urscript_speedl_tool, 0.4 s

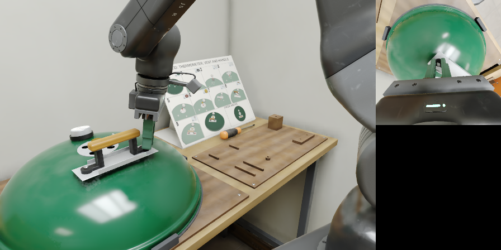R -96 255 561, -15 99 1, -5 1 -100, 13. Camera 410, -1 36 93, 100 2 0

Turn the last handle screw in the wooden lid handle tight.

speedl(in_tool([-0.004, -0.015, 0.001, -0.25, 0.00, -1.42]), a=5)
rq_move(202)
